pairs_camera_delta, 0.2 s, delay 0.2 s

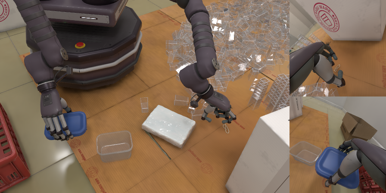R -280 105 922, 27 71 65, 16 63 -76, 106, tips 15 -21 139, 21 100 141, 4 101 141, -13 101 137, -28 102 121. L 294 109 1007, 9 74 67, -96 -10 24, 23, tips 15 -15 122, 15 -70 122, 6 -35 80, -9 -32 70, -22 -31 62. Camera 895, 0 -71 -70

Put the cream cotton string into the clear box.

R: grip=-15 thumb thumb_x=-3 thumb_y=+41 thumb_z=+6 index index_x=-1 index_y=-28 index_z=+0 middle middle_x=+1 middle_y=-13 middle_z=+0 ring ring_x=+1 ring_y=-7 ring_z=+0 little little_x=+0 little_y=-5 little_z=+2 | L: position x=+37 y=-2 z=+38 rotation rx=+0.6 ry=-15.5 rz=-10.2 grip=+1 thumb thumb_x=-1 thumb_y=+0 thumb_z=+1 index index_x=+0 index_y=+0 index_z=+0 middle middle_x=+0 middle_y=+0 middle_z=+0 ring ring_x=+0 ring_y=+0 ring_z=+0 little little_x=+0 little_y=+0 little_z=-1
